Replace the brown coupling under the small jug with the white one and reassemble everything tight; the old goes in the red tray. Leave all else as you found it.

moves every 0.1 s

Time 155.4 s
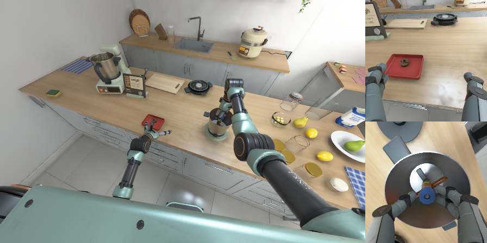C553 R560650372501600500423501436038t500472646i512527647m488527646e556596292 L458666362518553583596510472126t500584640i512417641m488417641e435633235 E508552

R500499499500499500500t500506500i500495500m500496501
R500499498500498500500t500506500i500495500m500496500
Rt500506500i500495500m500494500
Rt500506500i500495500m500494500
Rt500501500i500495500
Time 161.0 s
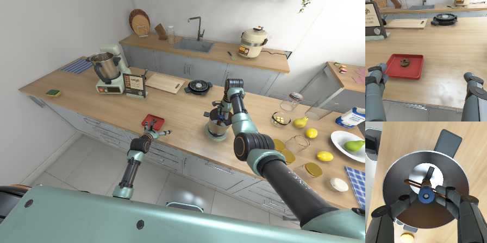C553 R559651372500600500482500598038t500472645i512526646m488527646e556596292 L458666362518553583596510472126t500584640i512417641m488417641e435633235 E508552

R501499498500440500500
R500499499500441500500
R500499499500441500500
R500499499500440500500
R500499499500442500500
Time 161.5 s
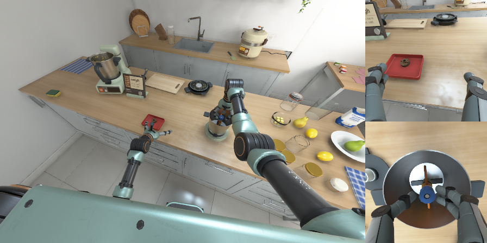C553 R560651372500600500404500529038t500472645i512526646m488527646e556596292 L458666362518553583596510472126t500584640i512417641m488417641e435633235 E508552

R500498499500440500500
R500498499500440500500
R500499499500443500500
R500499498500463500500
hold
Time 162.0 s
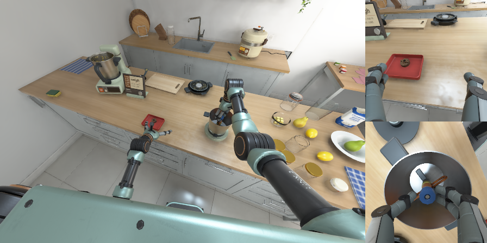C553 R560651372501600500422500437038t500472645i512526646m488527646e556595292 L458666362518553583596510472126t500584640i512417641m488417641e435633235 E508552

hold
R500499499500500500500
hold
hold
R500499498500499500500t500502500i500497500m500497500
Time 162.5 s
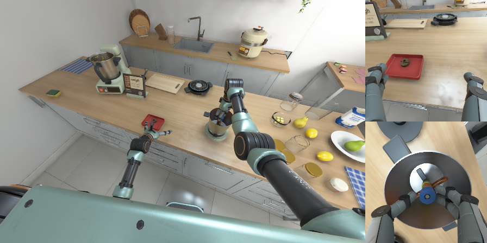C553 R560651372501600500424500435038t500472645i512526646m488527646e556595293 L458666362518553583596510472126t500584640i512417641m488417641e435633235 E508552

R500499498500498500500t500504500i500496500m500495500
Ri500496500
Rt500504500i500496500m500495500
Rt500504500i500496500m500495500
Ri500496500m500495500
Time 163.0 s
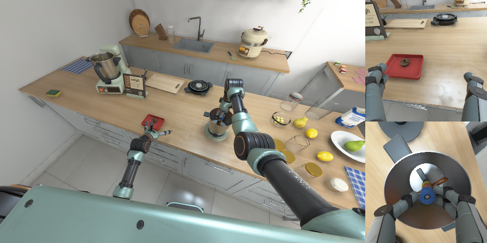C553 R560651372501600500425500434027t500477645i512521646m488522647e556595293 L458666362518553583596510472126t500584640i512417641m488417641e435633235 E508552

Rt500504500i500496500m500501500
R501499499501504500500t500499500i500501500m500499499
R501499498501523500500t500513495i500490497m500489496
R500499498500543500500t500525488i500480492m500477491
R500499499500553500500t500527487i500478491m500476491
